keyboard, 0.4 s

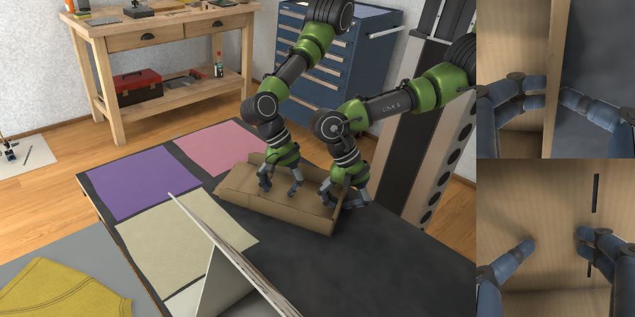R 118 597 707, 0 100 0, -90 0 43, 47, tips 0 -32 146, 12 31 147, -12 32 147. L 269 599 635, 0 100 0, 90 0 -44, 8, tips 0 10 128, 12 -15 131, -12 -15 131. Base. Camera 617, 1 58 82, 100 -1 0

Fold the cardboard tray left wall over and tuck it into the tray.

R> z4 L> a2 f4 w1 x8 thumb 0 -11 -7 index 0 8 -5 middle 0 8 -5
